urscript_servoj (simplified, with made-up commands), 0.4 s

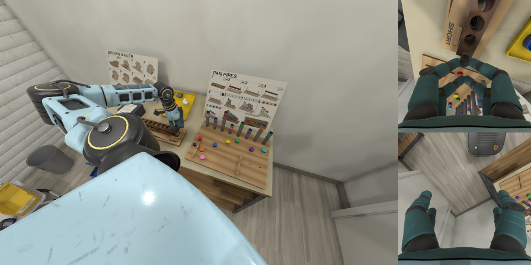R joints -13 123 35 120 127 -89 -46, 365 -262 406, 0 0 -100, 0 100 0, 112, tips 19 -66 131, 19 66 131, -19 66 131, -19 -66 131. L joints 97 116 -118 114 -96 63 52, 296 492 116, 14 -11 -98, 60 80 0, 11, tips 19 13 129, 19 -14 130, -19 -5 129, -19 5 129. Torso joints 732. Base. Head 52 53. Camera 97 60 664, 37 48 -80, 79 -61 0
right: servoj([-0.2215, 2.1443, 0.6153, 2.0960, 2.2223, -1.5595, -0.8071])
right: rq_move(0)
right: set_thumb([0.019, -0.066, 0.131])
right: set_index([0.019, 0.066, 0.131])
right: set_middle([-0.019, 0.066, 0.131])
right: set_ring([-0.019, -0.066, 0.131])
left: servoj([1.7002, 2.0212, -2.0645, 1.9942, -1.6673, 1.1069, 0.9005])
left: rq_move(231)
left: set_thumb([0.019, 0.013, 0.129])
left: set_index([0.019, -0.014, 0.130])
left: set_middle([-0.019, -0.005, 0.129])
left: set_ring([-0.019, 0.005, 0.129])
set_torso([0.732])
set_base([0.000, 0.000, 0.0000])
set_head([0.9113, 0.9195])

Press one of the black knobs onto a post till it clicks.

left: servoj([1.6862, 1.9974, -2.1102, 1.9661, -1.6731, 1.0472, 0.8961])
left: rq_move(255)
left: set_thumb([0.018, -0.013, 0.115])
left: set_index([0.019, 0.026, 0.101])
left: set_middle([-0.019, 0.029, 0.100])
left: set_ring([-0.019, -0.030, 0.100])
set_base([0.000, 0.000, -0.0001])
set_head([0.9096, 0.9196])
